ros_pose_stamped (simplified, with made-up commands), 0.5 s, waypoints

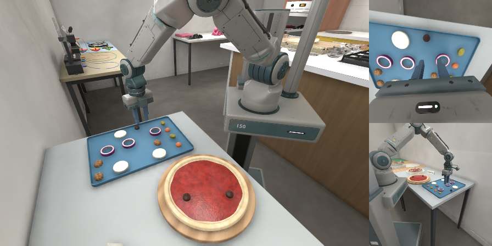R 194 -481 881, 0 0 -100, -80 60 0, 33. Base. Camera 771 -159 1285, -81 -19 -56, -22 98 -1
pose: {position: {x: 0.1940, y: -0.4810, z: 0.8806}, orientation: {x: -0.445, y: 0.896, z: 0.002, w: 0.002}}
gripper: {position: 0.0327}
base: {forward: 0.0000, left: 0.0000, turn_left: 0.000}

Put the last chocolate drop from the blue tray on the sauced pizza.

pose: {position: {x: 0.1647, y: -0.5250, z: 0.8396}, orientation: {x: -0.344, y: 0.939, z: 0.003, w: 0.000}}
base: {forward: -0.0001, left: 0.0000, turn_left: 0.000}
